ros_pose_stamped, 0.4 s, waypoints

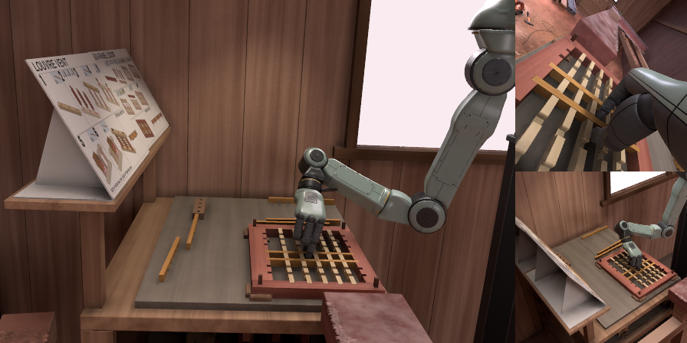R 521 32 49, 14 17 -98, 9 98 18, 7, tips 19 38 149, 21 74 151, 8 53 86, -13 48 76. Base. Camera 764 1267 592, -8 -96 -26, -100 7 5
pose: {position: {x: 0.5211, y: 0.0323, z: 0.0488}, orientation: {x: 0.053, y: 0.992, z: 0.088, w: 0.068}}
gripper: {position: 0.0068}
thumb: {thumb_x: 0.0188, thumb_y: 0.0376, thumb_z: 0.1490}
index: {index_x: 0.0208, index_y: 0.0743, index_z: 0.1507}
middle: {middle_x: 0.0081, middle_y: 0.0527, middle_z: 0.0857}
ring: {ring_x: -0.0130, ring_y: 0.0484, ring_z: 0.0763}
base: {forward: 0.0000, left: 0.0000, turn_left: 0.000}

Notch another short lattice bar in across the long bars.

pose: {position: {x: 0.5216, y: 0.0320, z: 0.0568}, orientation: {x: 0.053, y: 0.992, z: 0.088, w: 0.068}}
gripper: {position: 0.0073}
thumb: {thumb_x: 0.0189, thumb_y: 0.0377, thumb_z: 0.1490}
index: {index_x: 0.0204, index_y: 0.0742, index_z: 0.1507}
middle: {middle_x: 0.0081, middle_y: 0.0526, middle_z: 0.0887}
ring: {ring_x: -0.0130, ring_y: 0.0485, ring_z: 0.0787}
base: {forward: -0.0002, left: 0.0000, turn_left: 0.000}
